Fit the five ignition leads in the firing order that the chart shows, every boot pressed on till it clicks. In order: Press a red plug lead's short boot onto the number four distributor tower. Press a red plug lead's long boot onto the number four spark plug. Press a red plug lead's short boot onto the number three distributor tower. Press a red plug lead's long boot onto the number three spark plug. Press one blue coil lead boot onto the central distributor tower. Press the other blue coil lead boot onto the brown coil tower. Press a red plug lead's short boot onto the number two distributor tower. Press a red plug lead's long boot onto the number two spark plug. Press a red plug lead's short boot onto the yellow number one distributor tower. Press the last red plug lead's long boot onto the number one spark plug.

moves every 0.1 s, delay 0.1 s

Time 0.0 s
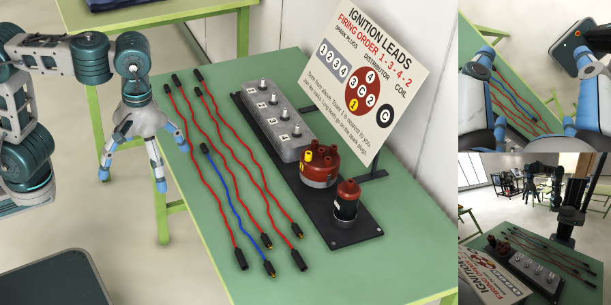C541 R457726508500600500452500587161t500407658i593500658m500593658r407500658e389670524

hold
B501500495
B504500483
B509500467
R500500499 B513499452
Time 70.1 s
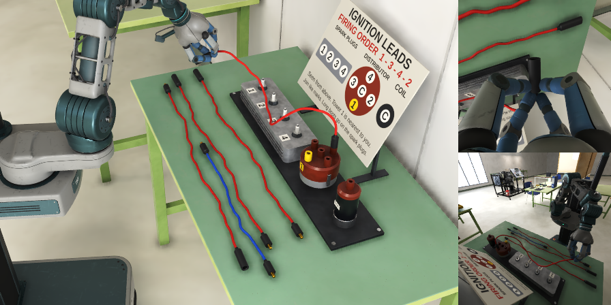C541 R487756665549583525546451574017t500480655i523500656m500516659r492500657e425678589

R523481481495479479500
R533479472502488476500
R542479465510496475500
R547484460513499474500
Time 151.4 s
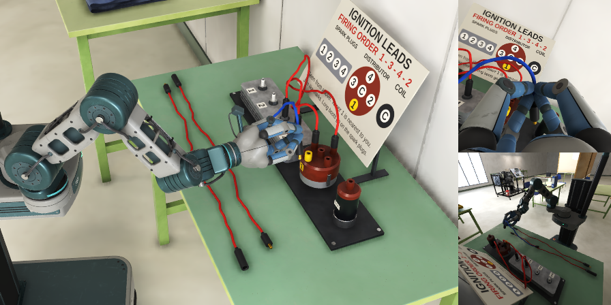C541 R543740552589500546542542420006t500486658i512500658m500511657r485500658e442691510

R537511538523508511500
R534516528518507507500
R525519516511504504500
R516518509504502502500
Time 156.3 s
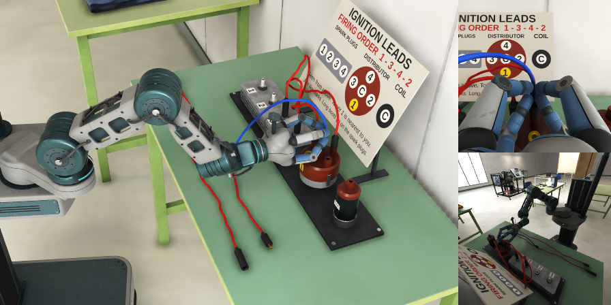C541 R560756568593498537527571435016t500481656i517500656m500516656r482500656e464701531

Rt500499500i502500500m500506501r495500501
Ri499500500
Rt500502500m500499500
Rm500497500r498500501
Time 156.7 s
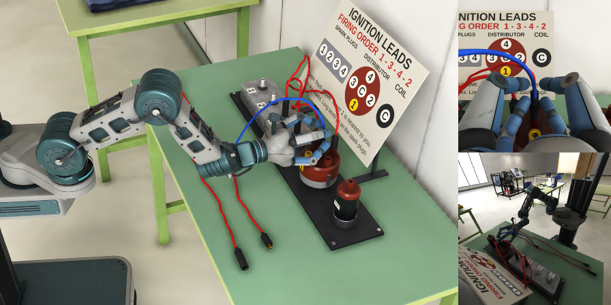C541 R560757568593499537527571435031t500476657i524500657m500526658r477500657e464701531

hold
Rm500497500
hold
Rm500497499
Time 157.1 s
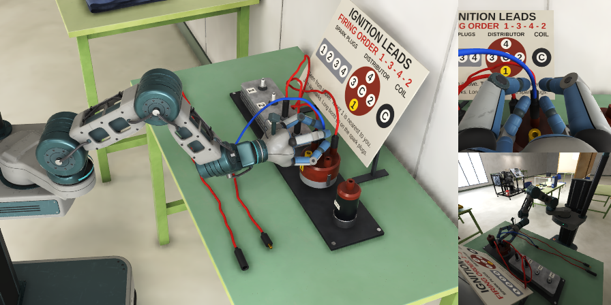C541 R560757568593499537527571435028t500477657i523500657m500524658r477500657e464701531

Rr499500501
R499501499t500494500i506500500m500504499r492500501
R489500495t500491500i509500500m500508499r488500501
R476499490m500509499r487500500
R463493487500498501500m500506500r492500500e474489480
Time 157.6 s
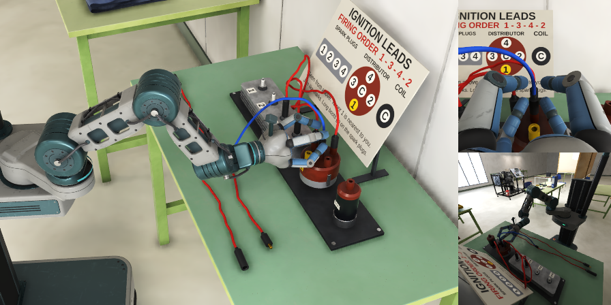C541 R557758566593499537526571434039t500471657i529500657m500528657r469500658e463701530

R455489484501495504500t500499500m500502500r500500499e466483473
R449486483502491508500r503500499e459476469
R446485484502487512500
R442486486502485514500r503500500
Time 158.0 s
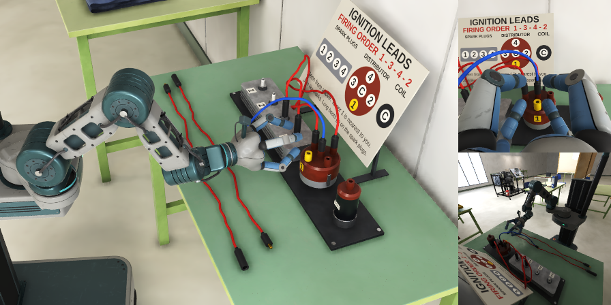C541 R537753559589507544525574438045t500468657i532500657m500532657r466500657e450694519

R441490489501485514500
R441498495500485514500
R442506499499484515500
R445517505498485516500
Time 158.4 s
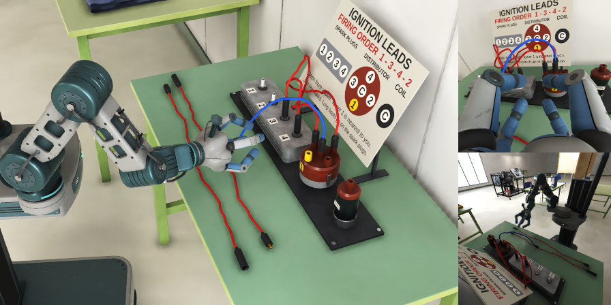C541 R511751556575524561521579443045t500468657i532500657m500532657r469500657e430682509

R452528511498486515500
R464539519499486512500
R476546522501487509500
R490546524501491506500
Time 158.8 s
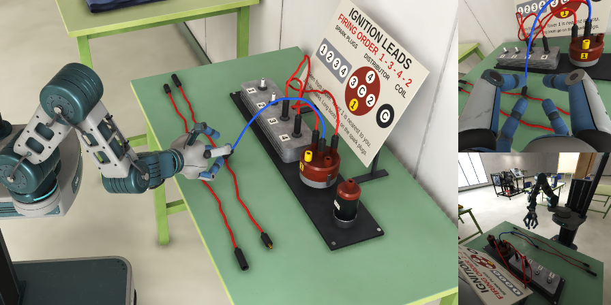C541 R492765561556538573517582445045t500468657i532500657m500532657r469500657e426682505

R499541523501495503500e536532503
R504531518e525525506
R504521511500499501500e518518505
R503510506
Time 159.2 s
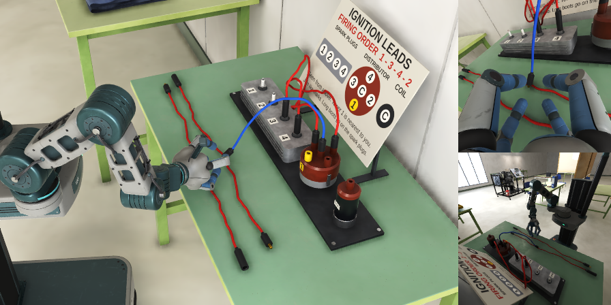C541 R492781570549539578517583447045t500468657i532500657m500532657r469500657e441695506

hold
R500500500
hold
R500499500499501501500
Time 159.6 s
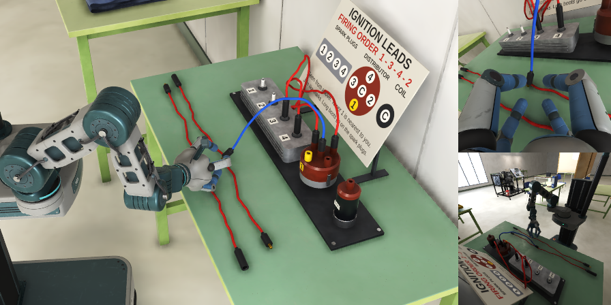C541 R492783571549539578517583447045t500468657i532500657m500532657r469500657e443697507

R499492504493502506500
R499486509487504511500
R500485515483505514500
R503486518482505514500e460460543
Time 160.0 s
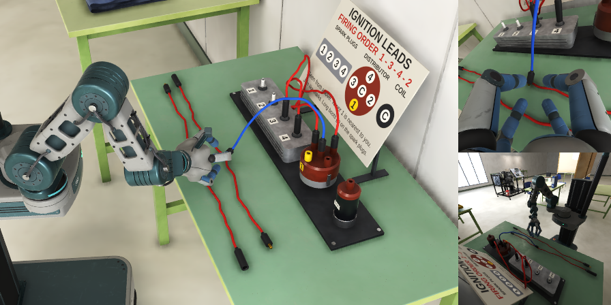C541 R492779574547554570507577437045t500468657i532500657m500532657r469500657e438686513

R508490522482506514500e468474539
R512493526483507514500
R515499530482507514500
R515504530483506513500
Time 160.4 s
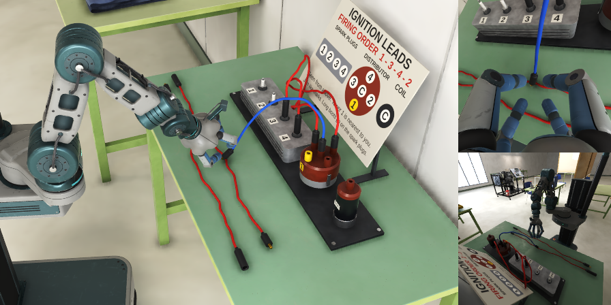C541 R495777583538578550487558420045t500468657i532500657m500532657r469500657e426674530

R509503519489504508500
R503501507
hold
hold
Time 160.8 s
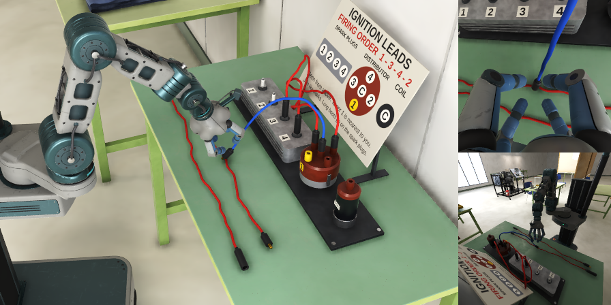C541 R498778589532587538478545414045t500468657i532500657m500532657r469500657e429674541

hold
hold
R496500495506501494500t500504500i496500500m500496500r504500500
R492500490513503488500
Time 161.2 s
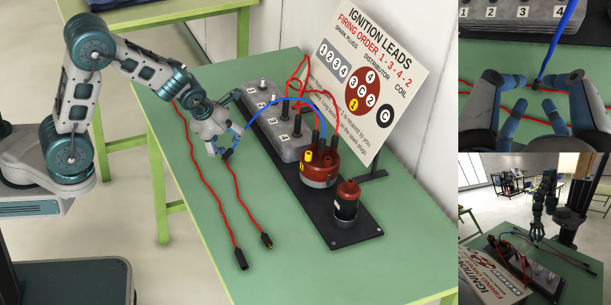C541 R498778589533586538478547414044t500468657i532500657m500532657r469500657e429673541

R489500487515504485500
R489502488515504485500t500504499i494500498m500495499r506500498e497506481
R490504490516504485500t500501500i499500500m500501500r501500500e505513480
R491505489516504485500m500500501r499500500e511521481
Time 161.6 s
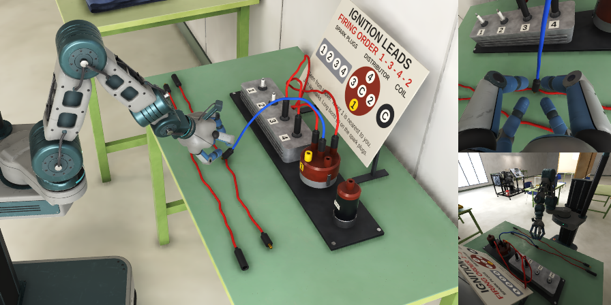C541 R494778585552567553486568428034t500474657i526500657m500527657r474500657e426674533

R492505491516503485500e517530481
R493506493516503485500e519540481
R495506493516504485500t500499500e518552479
R496507493515504486500
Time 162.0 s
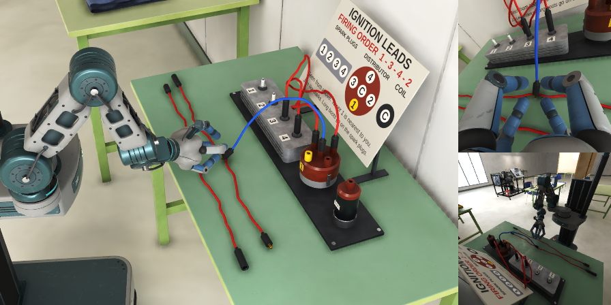C541 R491780581569537563501586448036t500473657i527500657m500528658r472500657e434691524

R498505495509502491500
R499501498504501496500
hold
hold
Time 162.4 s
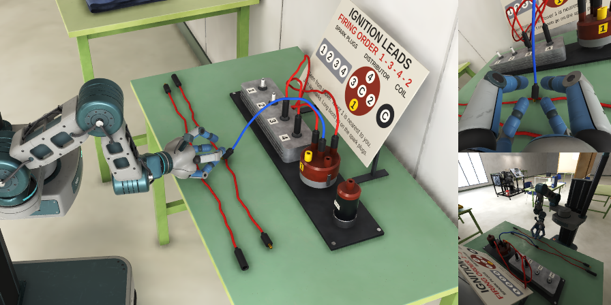C541 R491780580573526563506589455036t500472657i527500657m500528658r472500657e434701521

R511504507501497503500
R521507513502494506500
R526508516502494508500
R524507514502495508500
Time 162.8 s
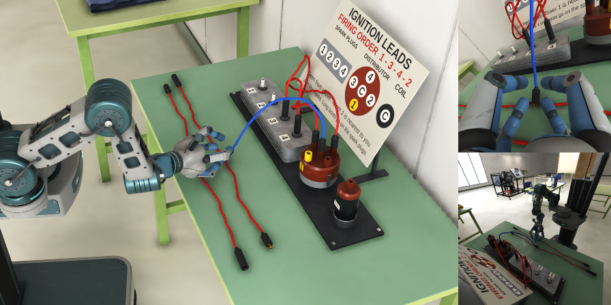C541 R497783584568529567504590457037t500472657i527500657m500528658r472500657e439702522

R520507514
R515507513
R509504510
R506502507500500500500
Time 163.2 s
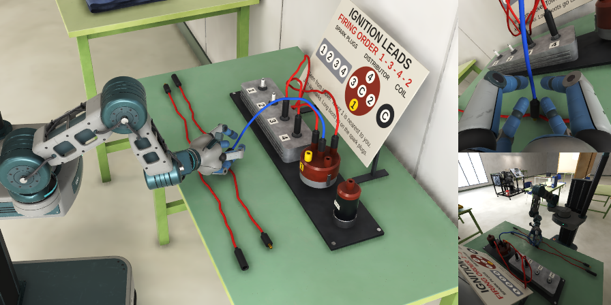C541 R504786590564532570500591459037t500472657i527500657m500528658r472500657e446703525

hold
hold
R499500500
Rt500505500i496500500m500494500r504500500
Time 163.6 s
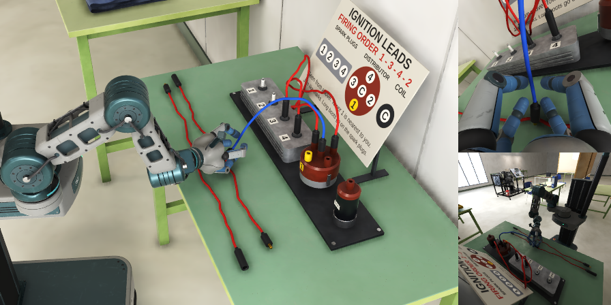C541 R505786591564532570500591459037t500472657i527500657m500528658r472500657e447704527

hold
R500500500t500505500i496500500m500494500r504500500
Rt500505500i496500500m500494500r504500500
Rt500505500i496500500m500494500r504500500
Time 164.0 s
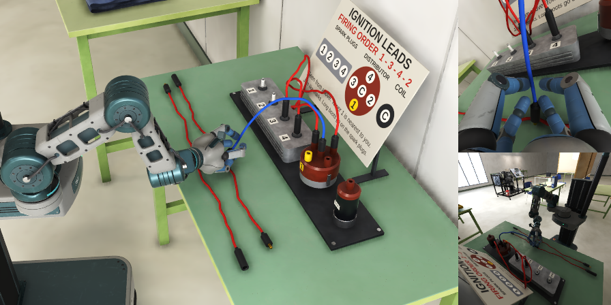C541 R505786591564532570500591459025t500478657i523500657m500522658r476500657e447704527

Rt500505500i496500500m500494499r504500500
Rt500505500i496500500m500494499r504500500
Rt500505500i496500500m500494500r504500500
Rt500505500i495500500m500495500r504500500
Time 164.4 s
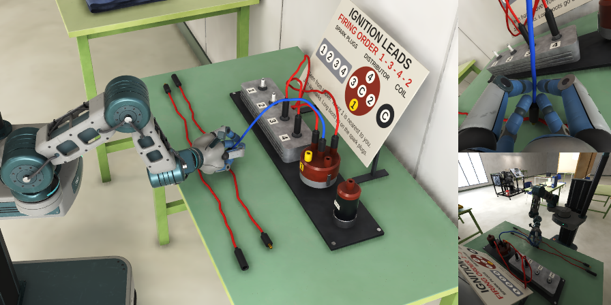C541 R505786591564532570500591459013t500484658i519500657m500516658r481500657e447704527

Rt500506499i495500500m500494499r505500500
Rt500507499i494500500m500492499r505500500
Rt500502498i493500499m500496498r506500499
Rt500502498i498500499r507500499
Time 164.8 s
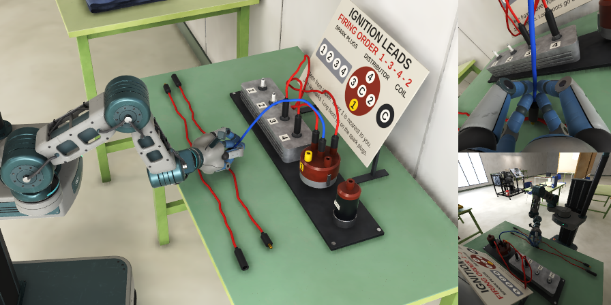C541 R505786591564532570500591459011t500485659i517500659m500515660r483500659e447704527

Rr508500498
Rt500509497i489500495m500487494r510500495
Rt500518491i476500486m500474485r522500486
Rt500525485i465500476m500463474r533500476
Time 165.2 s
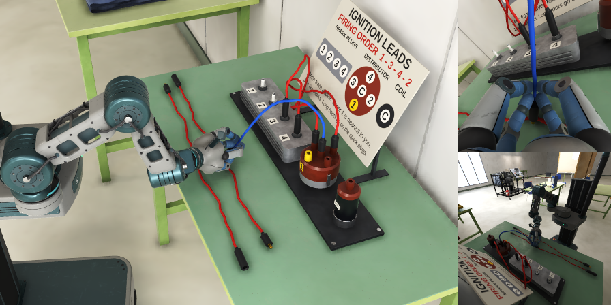C541 R505786591564532570500591459010t500486658i515500658m500515659r485500659e447704527

Rt500525484i463500474m500462472r535500474
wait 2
Ri465500475
R497495496
R491487487
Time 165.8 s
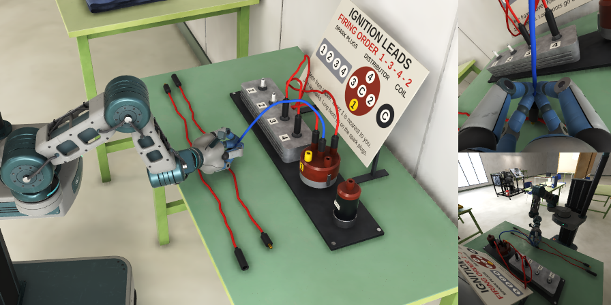C541 R505786591563532570500591459005t500488657i514500658m500512658r486500658e447704527

R489477477499500499500e475482480
R491470468
R497464460498501498500
R506461455496501496500
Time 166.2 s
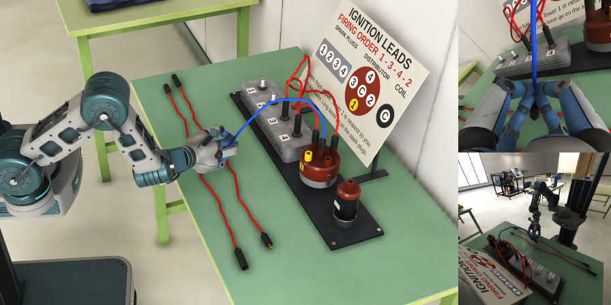C541 R501775580564532570501591458005t500488657i514500658m500512658r486500658e438696519

R514461454496501496500
R522462454496502496500
R529464455496502495500
R534466457497502494500
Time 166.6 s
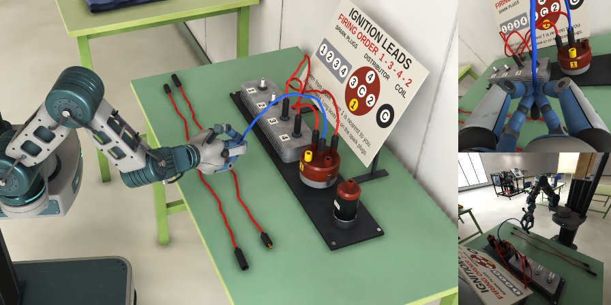C541 R509759560568532566506588452005t500488657i514500658m500512658r486500658e426686509

R538469460498502493500
R541470463498502491500
R544472465498502490500e512512487
R547475468499503490500e519517488
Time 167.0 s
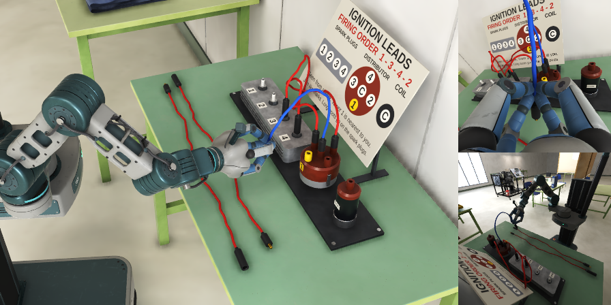C541 R526745543573526563514585449005t500488657i514500658m500512658r486500658e426686502

R551478471499503490500e525518491
R555480476498504489500e531522494
R558486482497505487500e534526498
R560493489497506485500e539533502
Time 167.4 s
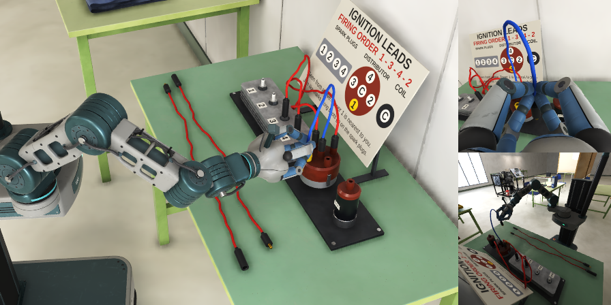C541 R549736532579516560525580445005t500488657i514500658m500512658r487500657e437694498

R557504497497506485500
R548516505498506486500
R534521509499505489500
R521521509
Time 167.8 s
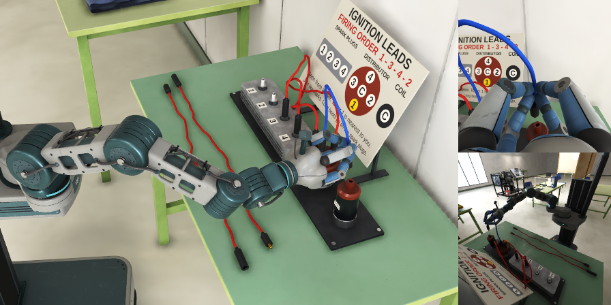C541 R571738531584503554536572440005t500488657i514500658m500512658r487500657e453710500

R510516506
hold
R501502500
hold
